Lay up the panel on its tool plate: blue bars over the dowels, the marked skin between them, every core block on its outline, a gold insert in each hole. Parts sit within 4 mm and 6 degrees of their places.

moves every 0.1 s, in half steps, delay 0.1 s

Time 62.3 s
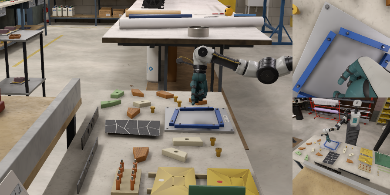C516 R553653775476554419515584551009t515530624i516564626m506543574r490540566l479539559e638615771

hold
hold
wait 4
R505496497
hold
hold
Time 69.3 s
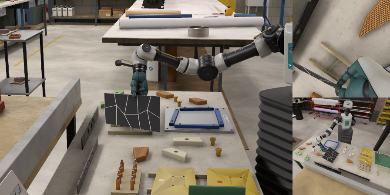C516 R487639755493519402501598519000t516542623i517554624m506545563r490542556l478542551e572616792

R500484563496534501500
R500496573498538501500
R499496572498540501500
R499496572500540500500t502518493i502487495r499501499
R499494569500540500500
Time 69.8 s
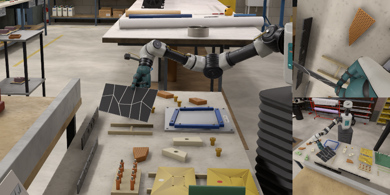C516 R485637773462518409506598517000t515542623i517554624m506545562r490542556l478542551e583618812

R498494567500540500500
R499496569498540501500
R499496569498538501500
R499496564498536501500
R498496553500530500500
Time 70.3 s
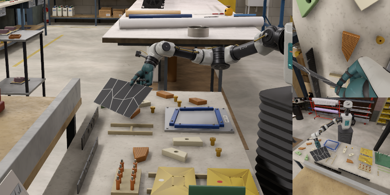C516 R483637791434517426511598513000t515543624i516554624m506545562r490543556l478542551e593610828

R500496534500522500500
R501496519
hold
hold
hold
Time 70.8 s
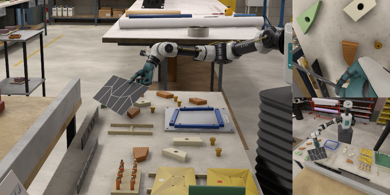C516 R482637796428517433513598512000t515543624i516554624m506545562r490543556l478542551e595607832

hold
R503494498
Rt503518492 B500502499
B500507495
B501515488
